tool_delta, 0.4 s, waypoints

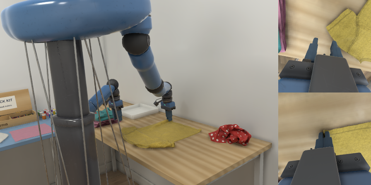R 166 544 1676, 6 100 5, 58 0 -81, 5. L -173 489 1591, 6 100 5, 65 0 -76, 37. Base. Camera 1368, -1 20 98, 100 7 0

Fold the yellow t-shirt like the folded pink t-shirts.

R501499499501501500502 L518523521500494507497 B500500500
